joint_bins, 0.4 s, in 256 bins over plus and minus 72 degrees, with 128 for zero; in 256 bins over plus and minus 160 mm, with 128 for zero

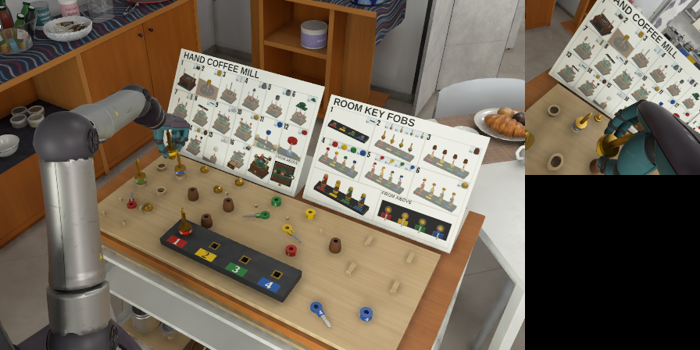R joints -46 29 -6 80 -22 40 43, 546 370 986, 0 0 -100, 98 20 0, 27, tips 15 22 124, 23 65 125, 6 64 125, -10 41 57, -21 41 51. Torso joints 584. Base. Camera -104 -610 1783, 56 55 -61, 69 -72 -1

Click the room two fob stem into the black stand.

138 108 127 157 130 116 118 31 128 128 128 128 128 128 128 128 128 128 129 127 128 128 128 128 128 128 128
